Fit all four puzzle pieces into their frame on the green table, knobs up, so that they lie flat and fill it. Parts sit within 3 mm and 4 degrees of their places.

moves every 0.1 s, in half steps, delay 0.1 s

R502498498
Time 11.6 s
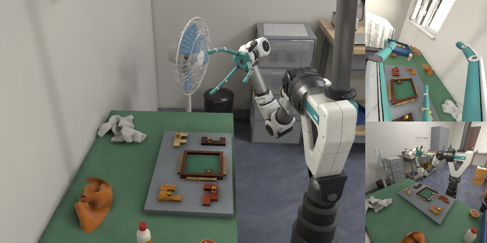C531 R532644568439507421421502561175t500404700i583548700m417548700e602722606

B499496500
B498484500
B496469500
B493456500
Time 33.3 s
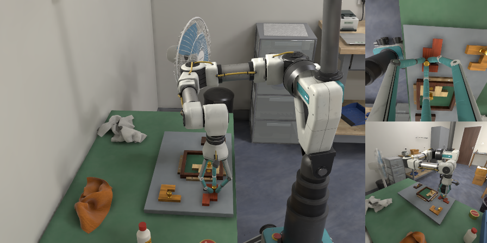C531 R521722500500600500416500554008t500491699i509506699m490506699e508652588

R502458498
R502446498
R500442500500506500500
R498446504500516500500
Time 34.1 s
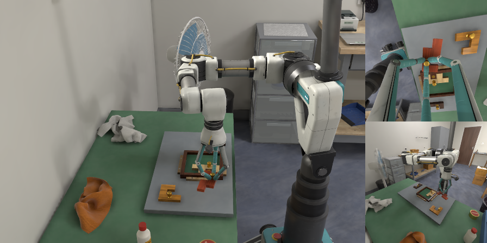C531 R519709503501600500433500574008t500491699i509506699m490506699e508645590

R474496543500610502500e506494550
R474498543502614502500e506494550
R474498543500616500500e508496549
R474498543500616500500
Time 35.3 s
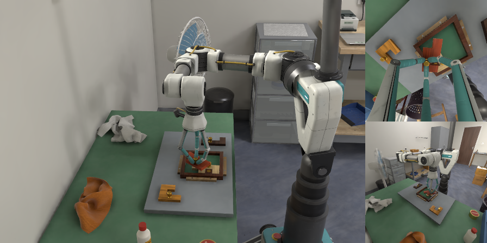C531 R505709527500600500597500525008t500491699i509506699m490506699e512645614

R475498540500608502500e516496541
R477498536500598502500e516496539
R484504527500576500500e513500531
R489512517500554500500
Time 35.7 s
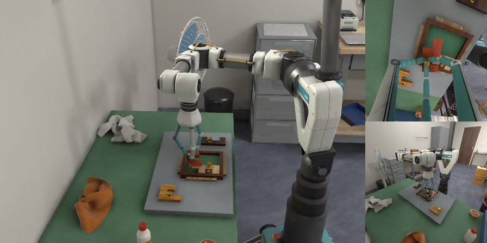C531 R500709534499600500593501463008t500491699i509506699m490506699e515644620

R495524509502530500500
R498530502
R502528500
R504522498
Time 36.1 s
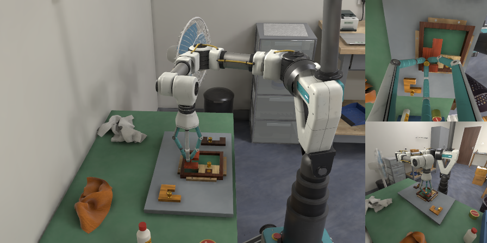C531 R499713536500600501585501447008t500491699i509506699m490506699e516646622

R502512498
hold
hold
hold
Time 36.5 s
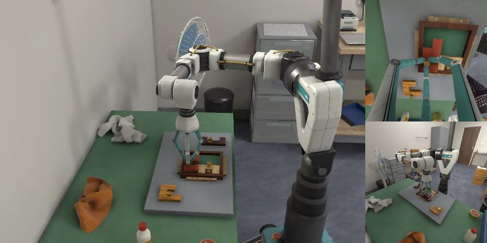C531 R499716536500600501585501447008t500491699i509506699m490506699e516647622

hold
R504500498
R504504498
R504508498
R502510498
R502510498
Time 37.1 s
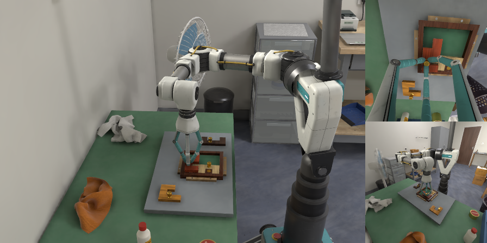C531 R499717536500600501585501447008t500491699i509506699m490506699e516648622

R502512498
R502512498
R502512498
R502508498
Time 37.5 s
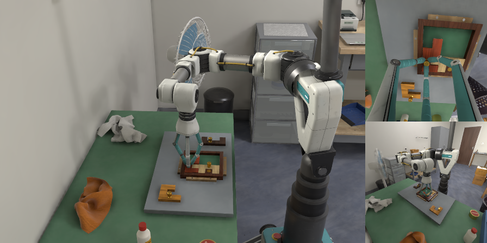C531 R499719536500600501585501447008t500491699i509506699m490506699e516649622

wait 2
Rt500510496i486492494m514492494
R502500500t500503499i496498499m504498499
Rt500499500i501500500m499500500
R502496500t500499500i501501500m499501500
R502488498t500498500i502501500m498501500
R502476498t500498500i502501500m498501500
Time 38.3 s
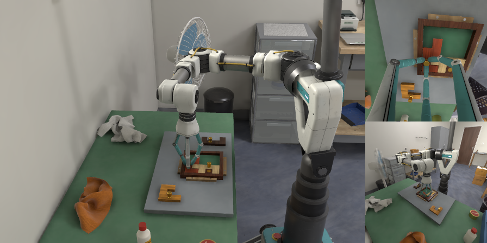C531 R499720536500600501585501447011t500489699i510507699m489507699e516649622

R499462492t500493500i505503500m494503500
R494456482500496500500t500488500i511506500m490505500
R484462451500486500500i508504500m492504500
R471476418500476500500
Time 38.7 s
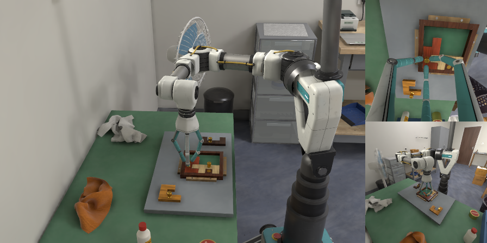C531 R498715535500600501585501448026t500481699i517510699m483510699e515647621

R455488382500466500500
R445494356500458500500
R442498349498456500500
R447498358498458502500
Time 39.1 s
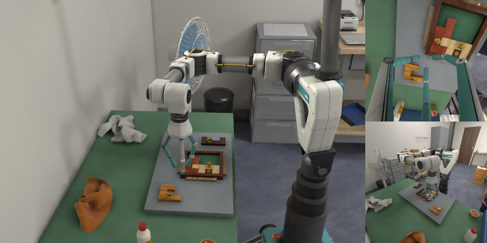C531 R491712517501600501593500464036t500476699i521512699m479512699e510645603

R460502389498468502500
R473504424498478502500
R484506459498488502500
R494508482
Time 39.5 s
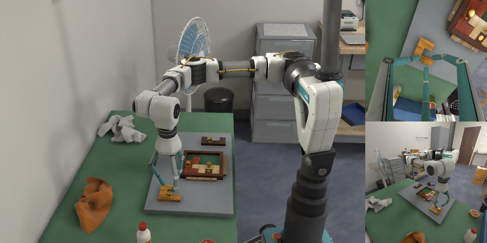C531 R483712497501600501599499484036t500476699i521512699m479512699e508645582

hold
hold
hold
hold
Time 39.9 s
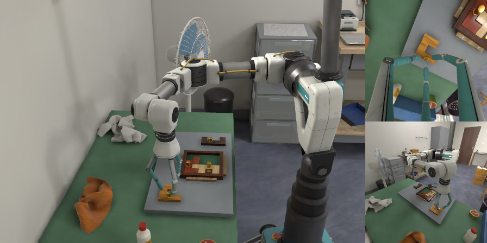C531 R482714495500600500599500486036t500476699i521512699m479512699e508646580

R502510500t500504500i496498500m503498500
R502520500
R502532500t500504500
R502534500t500504500i497498500m503498500
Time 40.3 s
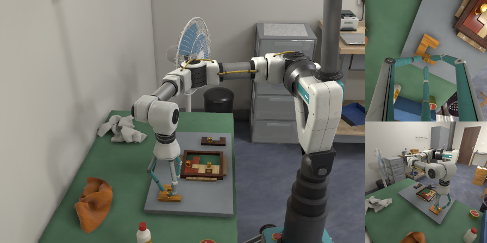C531 R482716495500600500599500486029t500479699i518510699m481511699e508646580

R502532500t500504500i497498500m503498500
R502524498t500504500i497498500m503498500
Rt500504500i497498500m503499500
R502504498t500504500i497498500m503499500
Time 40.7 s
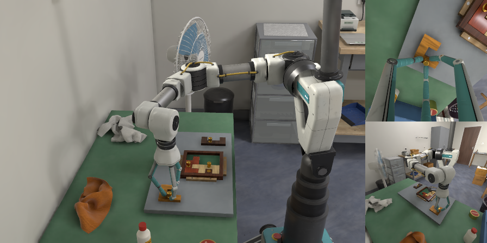C531 R482721495500600500599500486021t500484699i514508699m484509699e508649580

Rt500504500i501500500m503499500
Rt500504500i501501500m503498500
Rt500504500
Rt500504500m503498500
Rt500501500i499500500m500499500
Rt500506497i492495497m508495497
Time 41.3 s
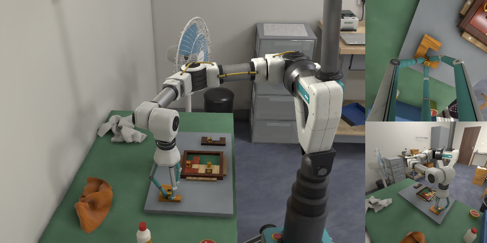C531 R482721495500600500599500486015t500489700i515509699m488507699e508650580

Rt500512495i484491494m515491494
Rt500515494i481489492m520489491
Ri483491493m518489492
hold
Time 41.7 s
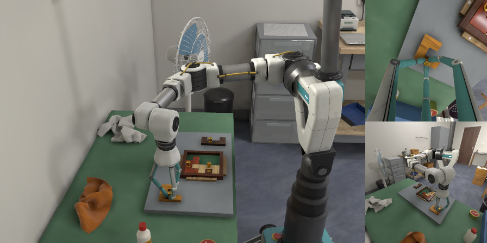C531 R482722495500600500599500486008t500492698i510506698m491506698e508650580

R502492500
R502484498
R502468498
R504452498
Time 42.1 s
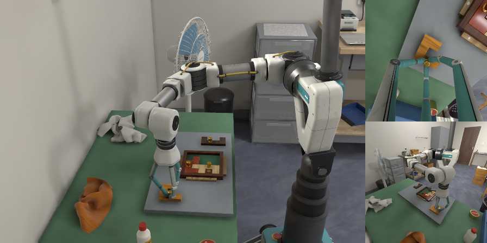C531 R482721495500600500599500486008t500492698i510506698m491506698e508649580

R506444501500496500500
R511442507500492500500
R524452526500478500500
R544468548500456500500
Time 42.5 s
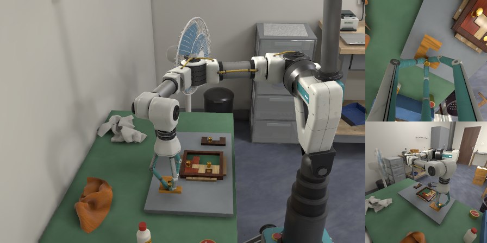C531 R483712496500600500599500489008t500492698i510506698m491506698e508645581

R567484574502434500500
R585492599502414500500
R598496612502402498500
R605498619502394498500
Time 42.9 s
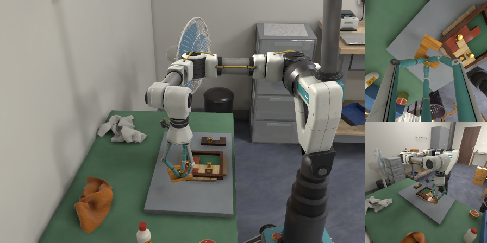C531 R494709509499600500595501530008t500492698i510506698m491506698e508644594

R607498619502392498500m516488492
R607498619502392498500
R602498613502396498500
R596498606502404498500e546504608
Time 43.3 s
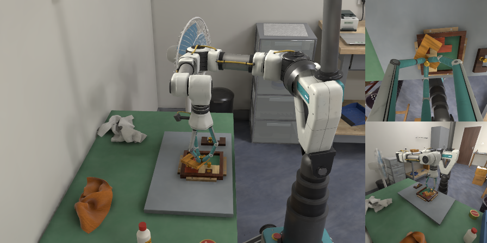C531 R512709530499600500558501581008t500492698i510506698m490506698e513645616

R578504585502422498500e542504591
R555510559502444498500
R533520533502466498500
R517528515
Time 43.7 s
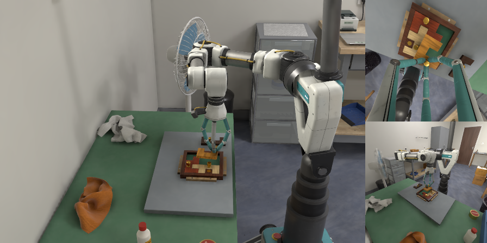C531 R525710544499600500517500598008t500492698i510506698m490506698e520646631

R506530503
R504526500
R502518498
hold
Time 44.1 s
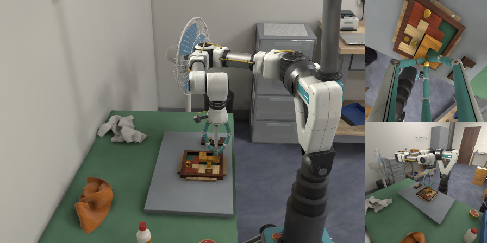C531 R526715546500600500513500599008t500492698i510506698m490506698e522648633

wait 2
R502498498
R502502496500498500500
R501504494
R501508494
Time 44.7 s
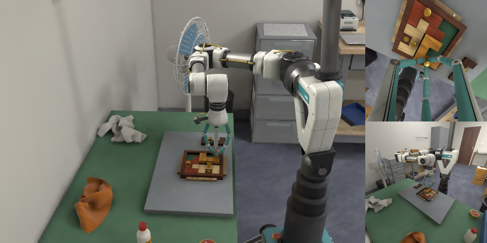C531 R526716546500600500513500599008t500492698i510506698m490506698e522649633

R502510496
R502512498
R502512500
R502512498
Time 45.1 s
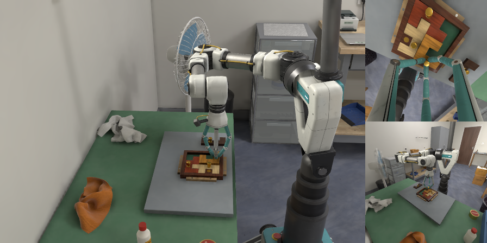C531 R526718545500600500512500599008t500492698i510506698m490506698e521650633

R502512498
hold
hold
hold
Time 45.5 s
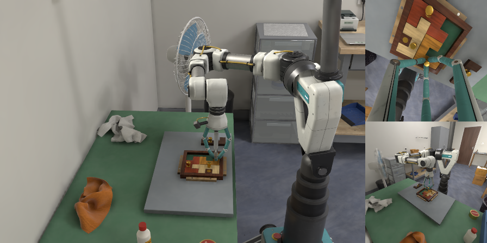C531 R526720545500600500512500599008t500492698i510506698m490506698e522652633

Rt500507498i491495497m509493497
Rt500501500i499499500m501499500
R502500498t500499500i501500500m499500500
R502498498t500498500i501501500m499501500
R502490498t500498500i502501500m498501500
R502480500t500497500i502501500m498501500
R502466502500498500500t500489500i508505500m492505500
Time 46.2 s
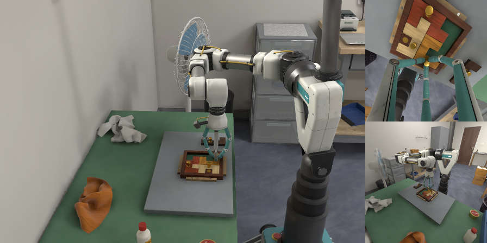C531 R526720545500600500512500599013t500489698i512507698m488507698e522651633

R503458508500496500500t500488501i509505501m491505501
R499462530500486500500i507504501m493504501
R495470559500476500500t500496501i502501501
R491482597500462500500
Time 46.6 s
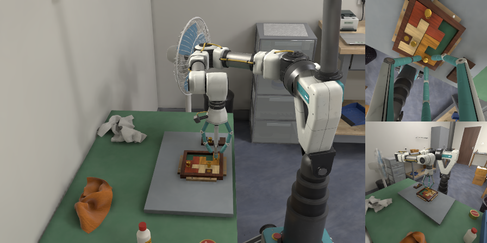C531 R526714547500600500509500600034t500477699i521512699m480512699e523649635

R489492623500450500500e603492621
R489496629500448500500
R491498619500450500500
R494502589502462500500
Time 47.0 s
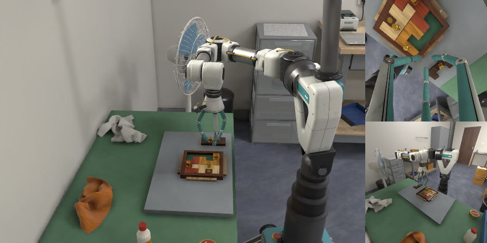C531 R524712566500600499483501599035t500476699i521512699m479512699e538647653

R495506557502474500500
R498506526
R499506508
R502504500
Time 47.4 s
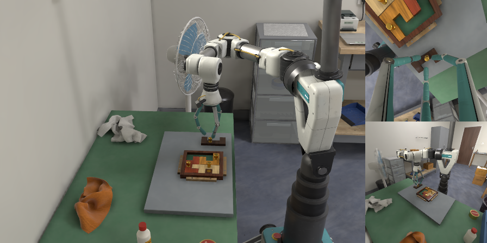C531 R523713579500600500466500594035t500476699i521512699m479512699e549647663

R502502498
hold
hold
R502508498t500502500i498499500m502499500
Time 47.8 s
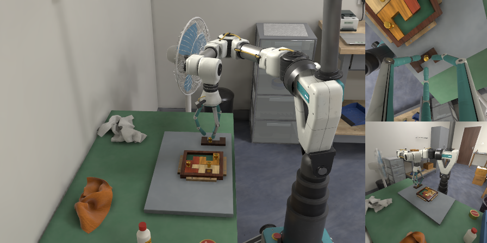C531 R523714579500600500466500594035t500476699i521512699m479512699e550648663

R502520498t500505500i496498500m503498500
R502532498i496498500m503498500
R502534498t500505500i496498500m503498500
R502530498t500505500i496497500m503498500
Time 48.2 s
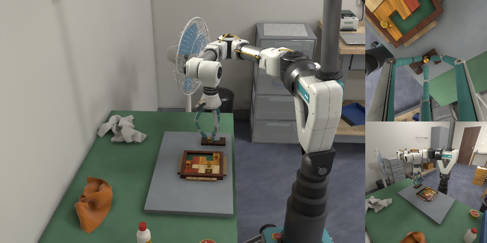C531 R523718579500600500466500594027t500481699i517510699m482510699e550649663

R502522500m503498500
R502512498t500505500i496497500m503498500
Rt500505500i496498500m503498500
Rt500501500m503498500
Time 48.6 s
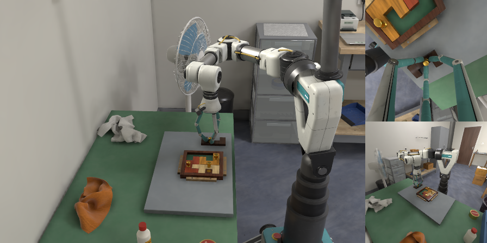C531 R523722579500600500466500594017t500486699i512507699m486508699e550651663

Rt500499500i496498500m503498500
Rm503498500
Ri496498500m504498500
Rt500503499i497498499m503499499
Rt500510497i489494496m511495496
Rt500515494i482490492m518490492
Rt500515494i480489491m520489491
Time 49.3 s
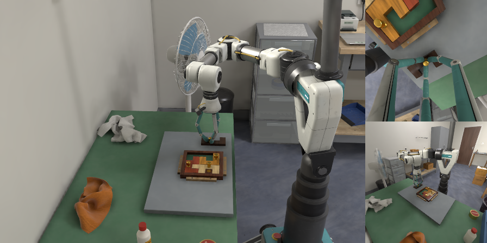C531 R523722579500600500466500594011t500488699i509505699m489506699e550651663

hold
Ri482489492
R502494498m518490492
R502484498
R502468498
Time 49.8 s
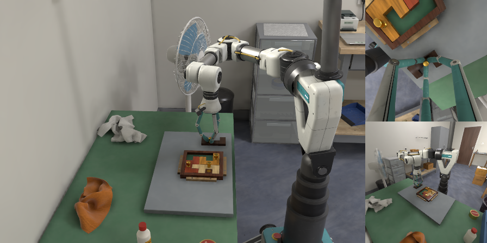C531 R523722579500600500466500594008t500490698i508505698m490505698e550651663

R502450498
R502442498500504500500
R502442496500510500500e502474504
R501454490500528500500
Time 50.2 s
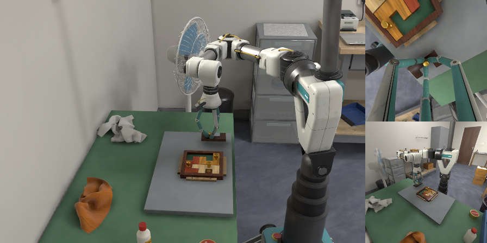C531 R523715579500600500466500594008t500490698i508505698m490505698e550648663

R497470484500550500500
R496484476502574500500
R493492470502596500500
R491496467500608500500
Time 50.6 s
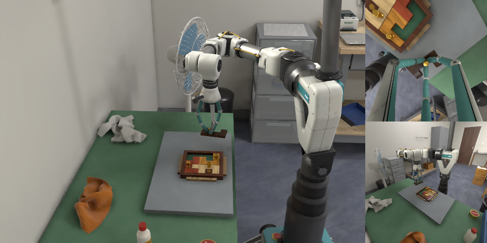C531 R522709577500600500491500600008t500490698i508505698m490505698e547646661

R491498465500614502500e476496482
R491498465500616502500
R491498465500616502500
R491498465500616500500
